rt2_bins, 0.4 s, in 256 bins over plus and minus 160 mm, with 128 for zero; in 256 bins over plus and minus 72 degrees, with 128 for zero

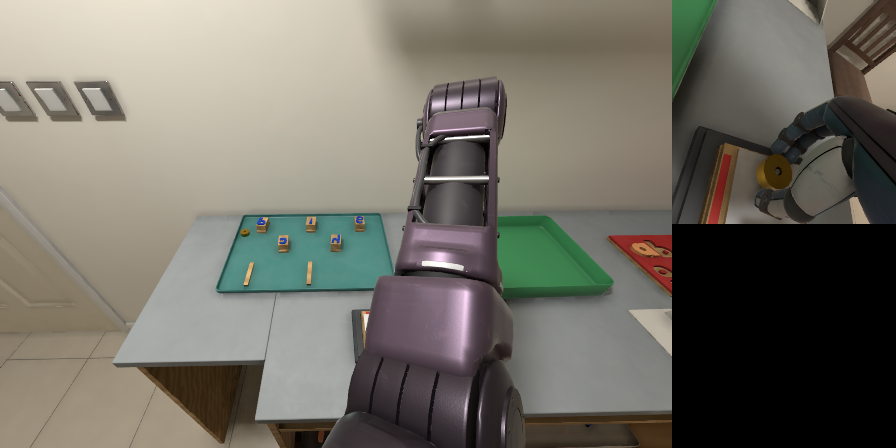R -4 -515 54, 5 1 -100, -99 -16 -5, 31, tips 13 17 105, 20 61 106, 5 61 106, -8 34 56, -18 33 50. Base. Head -59 40. Camera 94 -76 611, 39 -65 -65, -86 -52 0

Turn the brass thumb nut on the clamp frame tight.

0 128 128 128 128 128 128 188 128 132 128 128 123 128 128 123 128 128 128 128 128 128 128 128 128 128 128 128
